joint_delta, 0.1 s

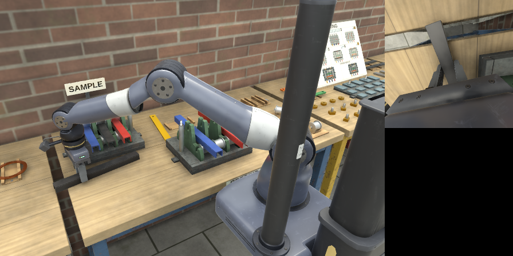R joints -50 70 38 0 72 132, 476 495 13, 0 1 -100, 99 13 0, 28. Torso joints 484. Base. Camera -374 558 633, 75 -44 -50, -50 -86 0

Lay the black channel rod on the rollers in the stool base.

R484467565500472518472 B500500500
